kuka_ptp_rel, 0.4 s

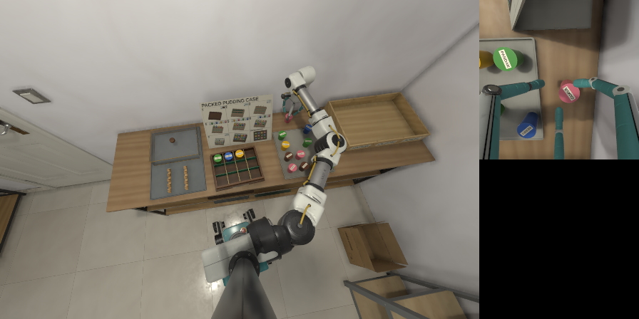R joints 88 55 -73 63 82 -99 49, 654 -554 103, -1 1 -100, 75 -66 -1, 59, tips 0 -36 199, 31 18 199, -31 18 199. Torso joints 299. Base. Camera 100 -30 980, 37 -12 -92, -32 -95 0

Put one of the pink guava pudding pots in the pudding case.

PTP_REL {A1 -1.01, A2 -3.60, A3 0.66, A4 -8.96, A5 -1.69, A6 2.33, A7 8.78}
GRIP(59.8)
